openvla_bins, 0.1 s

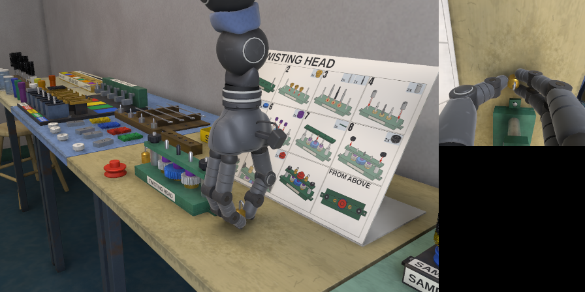R 36 108 666, 1 95 30, -80 19 -57, 10, tips 0 -18 177, 15 15 178, -15 15 179. Base. Camera 334, 0 -95 -31

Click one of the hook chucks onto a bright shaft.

128 127 128 128 128 128 0 128 131 126 128 126 127 128 126 127 128 128 128
